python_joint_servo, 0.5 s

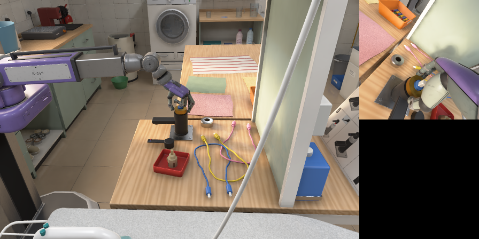R joints 0 93 158 -5 -58 7, 796 -1 127, -2 -1 -100, 99 -11 -2, 54, tips 14 13 122, 24 82 123, 6 82 123, -8 30 74, -17 31 65. Torso joints 672. Base. Camera 860 -1009 670, -6 86 -51, 100 5 -3
arm.servo_j([0.003, 1.632, 0.158, -0.085, -1.008, 0.126])
arm.gripper.move(0.054)
arm.move_thumb(0.014, 0.013, 0.122)
arm.move_index(0.024, 0.082, 0.123)
arm.move_middle(0.006, 0.082, 0.123)
arm.move_ring(-0.008, 0.030, 0.074)
arm.move_little(-0.017, 0.031, 0.065)
torso.move(0.672)
base.move(0.000, 0.000, 0.000)

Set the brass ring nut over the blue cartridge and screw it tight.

arm.servo_j([0.147, 1.625, 0.225, 0.587, -1.352, -1.172])
arm.gripper.move(0.044)
arm.move_thumb(0.014, 0.018, 0.122)
arm.move_index(0.024, 0.076, 0.123)
arm.move_middle(0.006, 0.077, 0.123)
arm.move_ring(-0.009, 0.031, 0.078)
arm.move_little(-0.018, 0.032, 0.071)
